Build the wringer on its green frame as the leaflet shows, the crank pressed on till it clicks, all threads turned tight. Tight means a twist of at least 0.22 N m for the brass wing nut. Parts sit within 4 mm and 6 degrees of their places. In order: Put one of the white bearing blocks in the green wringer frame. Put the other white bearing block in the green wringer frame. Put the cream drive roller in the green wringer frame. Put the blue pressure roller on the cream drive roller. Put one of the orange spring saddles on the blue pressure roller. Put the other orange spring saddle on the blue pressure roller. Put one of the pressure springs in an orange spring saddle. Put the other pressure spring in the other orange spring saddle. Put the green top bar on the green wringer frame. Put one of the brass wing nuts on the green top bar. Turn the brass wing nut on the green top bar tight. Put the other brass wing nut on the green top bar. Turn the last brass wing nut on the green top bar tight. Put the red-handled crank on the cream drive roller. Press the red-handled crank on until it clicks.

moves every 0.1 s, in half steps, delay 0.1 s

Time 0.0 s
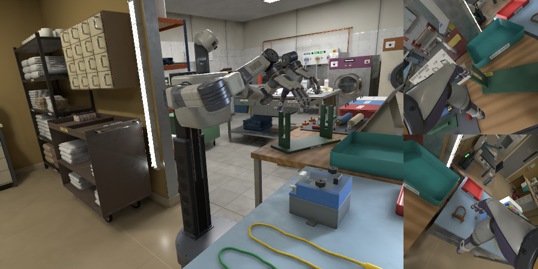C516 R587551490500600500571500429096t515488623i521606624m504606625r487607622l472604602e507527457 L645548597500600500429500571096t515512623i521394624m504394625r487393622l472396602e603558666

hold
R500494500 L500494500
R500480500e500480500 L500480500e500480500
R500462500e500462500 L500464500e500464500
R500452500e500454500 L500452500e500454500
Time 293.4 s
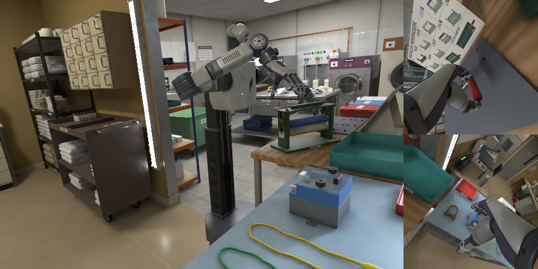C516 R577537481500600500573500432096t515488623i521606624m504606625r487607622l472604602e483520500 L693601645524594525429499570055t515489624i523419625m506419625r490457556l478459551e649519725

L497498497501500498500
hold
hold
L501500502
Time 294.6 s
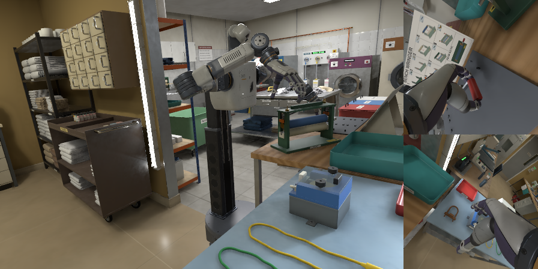C516 R578537482500600500573500432096t515488623i521606624m504606625r487607622l472604602e483520500 L693600639531594516456499590055t515489624i523419625m506419625r490457556l478459551e648518725

L498490470498540499500
L498492470498540499500
L497492472500540500500
L497492472501540498500
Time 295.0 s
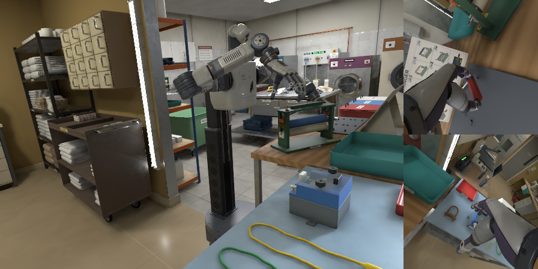C516 R578537482500600500573500432096t515488623i521606624m504606625r487607622l472604602e483520500 L692598632535594506483500599055t515489624i523419625m506419625r490457556l478459551e649518724

L497492472501540498500
L497494472500542500500
L497492472500542500500
L500492471500542500500
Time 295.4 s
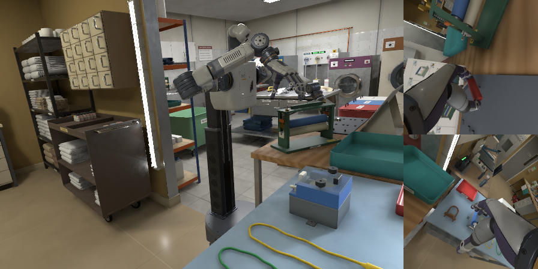C516 R578537482500600500573500432096t515488623i521606624m504606625r487607622l472604602e483520500 L692597626535593497511499599055t515489624i523419625m506419625r490457556l478459551e651522722

L500492471498540499500
L498492470498540499500
L497492472501540498500
L499492473501542498500t502463491m500518495
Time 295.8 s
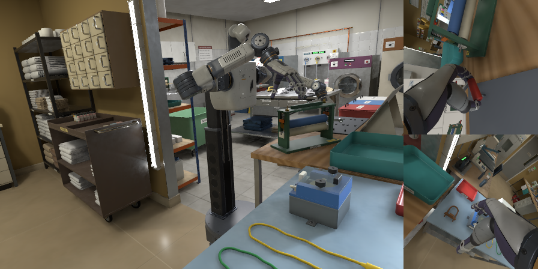C516 R578537482500600500573500432096t515488623i521606624m504606625r487607622l472604602e483520500 L692595620533593486538500592055t515489624i523419625m506419625r490457556l478459551e654527719

L499494473500540500500
L500492471500540500500
L500492471500540500500
L499492473500540500500
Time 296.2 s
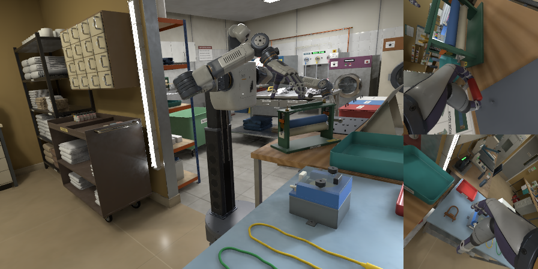C516 R578537482500600500573500432096t515488623i521606624m504606625r487607622l472604602e483520500 L691594614528593477563500578055t515489624i524419625m506419625r490457556l478459551e659535713

L499494473498538499500e522526456
L497494472500538500500
L497494472500536500500
L495496472501534498500
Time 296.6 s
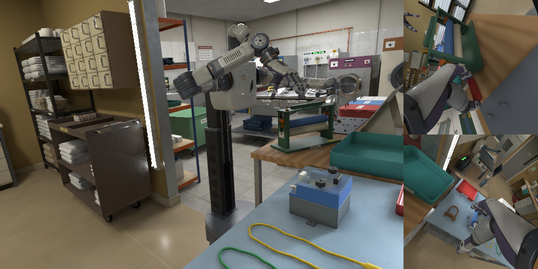C516 R578537482500600500573500432096t515488623i521606624m504606625r487607622l472604602e483521500 L691592608521593470582500557055t515489624i524419625m506419625r490457556l478459551e663541704

L493498473501534498500
L488500474500530500500
L484504477500524500500
L474510480500514500500
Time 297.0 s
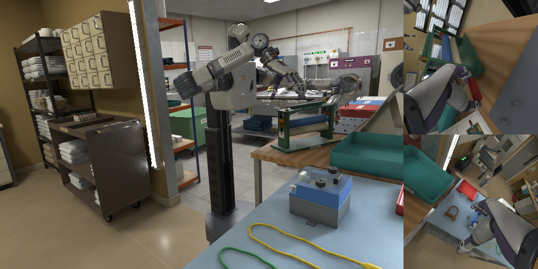C516 R578537482500600500573500432096t515488623i521606624m504606625r487607622l472604602e483521500 L689592603514593466593499537055t515489624i524419625m506419625r490457556l478459551e667546694

L471512486
L479508494
hold
hold
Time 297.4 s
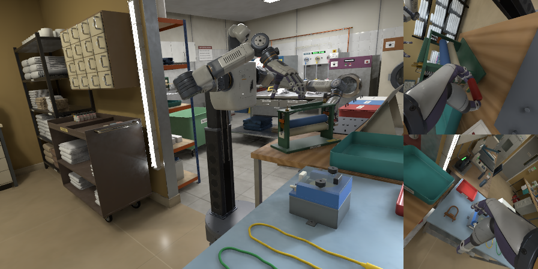C516 R578537482500600500573500432096t515488623i521606624m504606625r487607622l472604602e483521500 L685594599512593465595499531055t515489624i524419625m506419625r490457556l478459551e667548692

hold
L499498498
L495498496498500501500
L493498494498502501500
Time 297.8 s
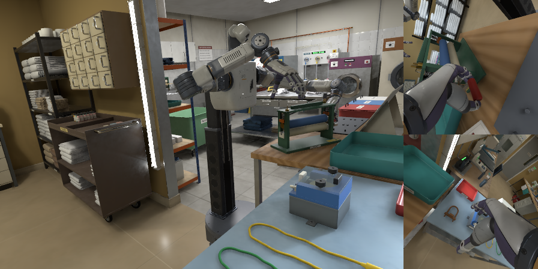C516 R578537482500600500573500432096t515488623i521606624m504606625r487607622l472604602e483521500 L684594599512593465595500531055t515489624i524419625m506419625r490457556l478459551e667547692

L493498494
L491498493
L488498497
L490496499498500499500
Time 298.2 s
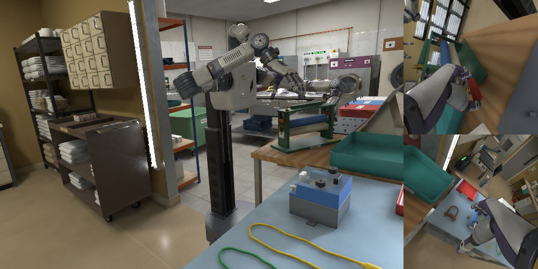C516 R578537482500600500573500432096t515488623i521606624m504606625r487607622l472604602e483521500 L683594598511593464595500530055t515489624i524419625m506419625r490457556l478459551e667548692

L495492503
L496494499
L500496494
L501502490
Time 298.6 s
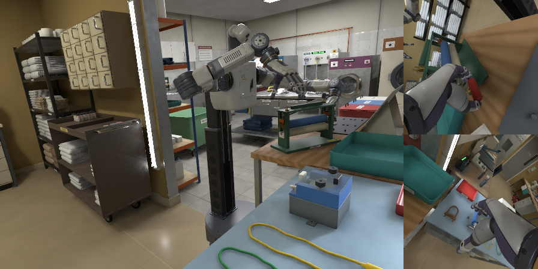C516 R578537482500600500573500432096t515488623i521606624m504606625r487607622l472604602e483521500 L682593598512592463595500530055t516489625i524419625m506419625r490457556l478459551e667548693

L501506490
L498508493
L497508497
L496506501
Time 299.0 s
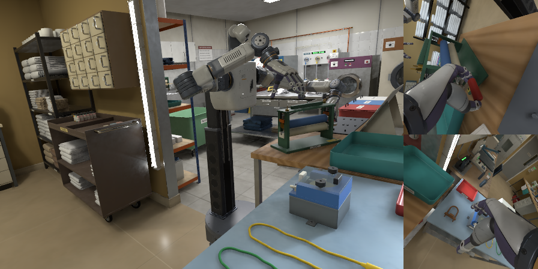C516 R578536482500600500573500432096t515488623i521606624m504606625r487607622l472604602e483521500 L682594598511592463595500530055t516490625i524419625m507420625r490457556l478459551e667548691

L495502505
L494498507
L495494505
hold
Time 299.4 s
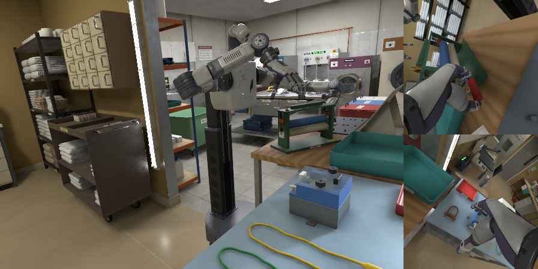C516 R578537482500600500573500432096t515488623i521606624m504606625r487607622l472604602e483521500 L681594598511592463595500530055t516490625i523419625m506420625r490457556l478459551e667548693

L496496499
hold
L494498500
Lt500462491
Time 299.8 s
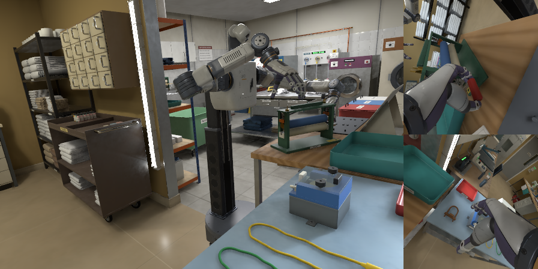C516 R578537482500600500573500432096t515488623i521606624m504606625r487607622l472604602e483521500 L681594598511592463595500530055t516490624i523419625m506419625r490457556l478459551e667548693

hold
hold
hold
hold
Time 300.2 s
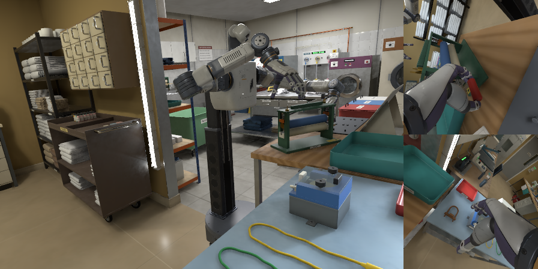C516 R578537482500600500573500432096t515488623i521606624m504606625r487607622l472604602e483521500 L681594598511592463595500530055t514489624i523419625m506419625r490457556l478459551e666548693

L498500501
hold
hold
L498498501
hold
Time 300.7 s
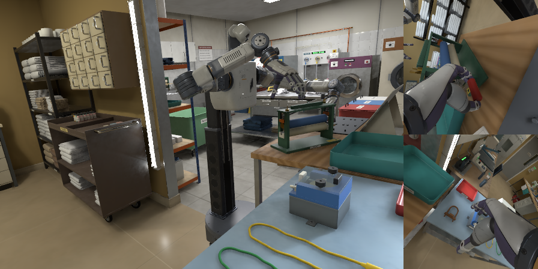C516 R578537482500600500573500432096t515488623i521606624m504606625r487607622l472604602e483521500 L680594598511592463595500530055t514489624i523419625m506419625r490457556l478459551e666548693

hold
L496498499
L493498496
L491498495
L491498493
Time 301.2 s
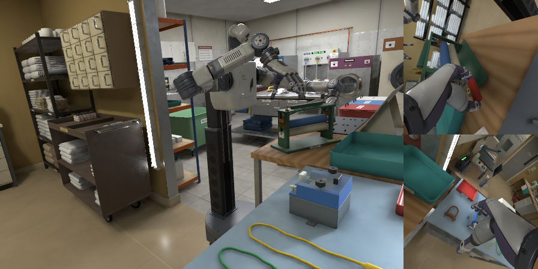C516 R578537482500600500573500432096t515488623i521606624m504606625r487607622l472604602e483521500 L680594598511592463595500530055t514489624i523419625m506419625r490457556l478459551e666548693

Lt503462491
hold
hold
hold
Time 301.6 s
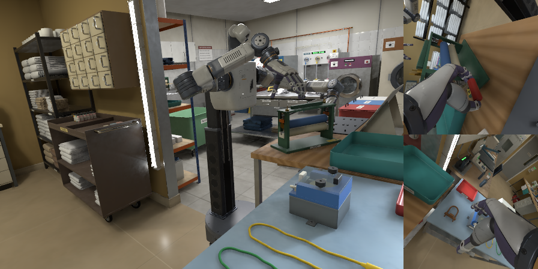C516 R578537482500600500573500432096t515488623i521606624m504606625r487607622l472604602e483521500 L679594597511592463595500530056t515490624i524419625m506419625r490457556l478459551e666548693

hold
L498500499t500480497i500509499m500509498
Lt499500500i500501500m500501500
Lt500502500i500498500m500498500
Lt500503500i500496500m500496500
Lt500509500i500489500m500489500r500501502l500501501
Lt500508500r500503503l501503503
Lt500504500i500495500m500495500r500502506l501502505
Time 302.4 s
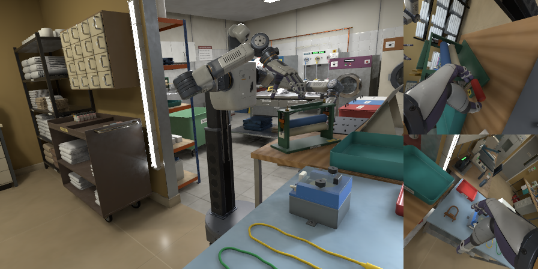C516 R578537482500600500573500432096t515488623i521606624m504606625r487607622l472604602e483521500 L679594597511592463595500530066t515495625i524414626m507414625r490457556l478459551e666548693

Lt500499500r500501504l500501503
L502494501t500498500i500501500l500500502
L504482501t500498500r500500502l500500502
L506470502e507482498
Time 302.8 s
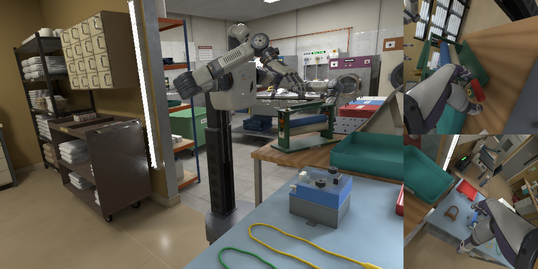C516 R578537482500600500573500432096t515488623i521606624m504606625r487607622l472604602e483521500 L679593597511592463595500530075t515499624i524409625m507409626r490459561l478461556e666548693

L508462502r500500502
L508466502r500500502l501500502
L504482501r500500502
Lr500500502
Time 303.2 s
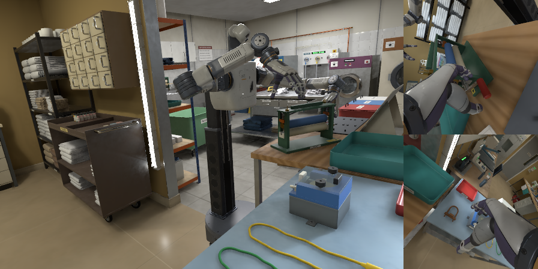C516 R578537482500600500573500432096t515488623i521606624m504606625r487607622l472604602e483521500 L680587598511592463595500530074t515498624i524409625m507409626r490459564l478461558e667545693

Ll500500501
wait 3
Rm500499500
Ri498500500m500485500r500492501l500499501
Ri496500500m500453485r500462496l502480507
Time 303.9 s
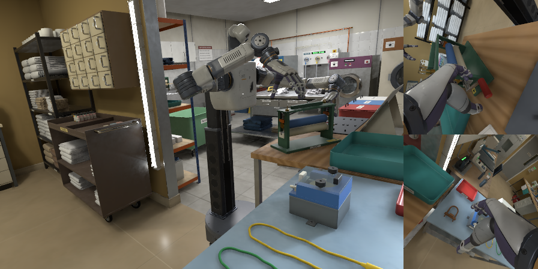C516 R578537482500600500573500432096t515488623i521606624m504606625r487607622l472604602e483521500 L680586598511592463595500530074t515498624i524409625m507409626r490459566l479461560e667545693

Ri495500500m501445465r502437471l505448498
Rm502459453r502447450l507438471
Ri498500500m502483465r502474452l505459452
Rm501495483r501496473
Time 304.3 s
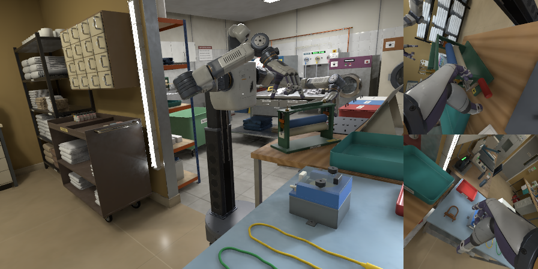C516 R578537482500600500573500432073t515488623i516605624m505548592r489544594l477552599e483521500 L680586598511592463595500530074t515498624i524409625m507409626r490459566l479461560e667545693

Rl500500483
Rr500500497
Rm500500499l501500498
R507502512500502500500t500511501i500489501r500500499l500501498 L500500500498476508500t500488500i500512500m500512500
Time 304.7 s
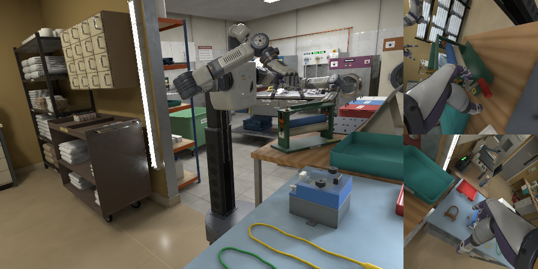C516 R578537482500600500573500432072t515488623i515605624m506543575r490540567l478538561e483521500 L680586598511592463595500530074t515498624i524409625m507409626r490459566l479461560e667545693

R519508536500506500500t500512501 L500500500493436525500
R530510556500510500500t500514501i500487501 L501500502489404539500t500489500i500511500m500512500
R534510563500512500500t500512500i500487500 L501500504486392542500t500490500i500506500
R530508556500510500500t500513500i500487500 L499498502487402538500i500505500m500506500
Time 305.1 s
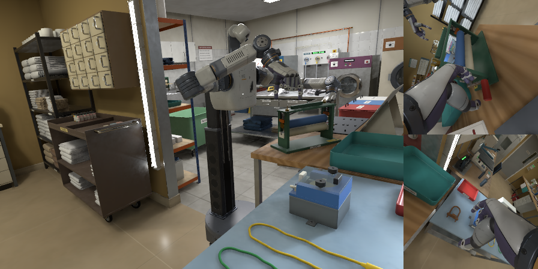C516 R581538488500600500571500429053t515500624i515593625m506544574r490540566l478539559e487521499 L680586598512593464577515562051t515487625i524421626m506421626r490459566l479461560e664543702

R524510542500508500500t500512500i500488500 L500498500490422530500t500498500i500505500m500505500
R518508532500506500500t500511500i500488500 L501500498491436525500i500501500m500501500
R517508528500504500500t500510500i500488500 L500502500494444521500t500491498i500506499m500505498r500500499l500500499
R521508537500506500500t500509500i500495500 L501500498496454524500t500497500i500502500m500501500r500500501l501500500
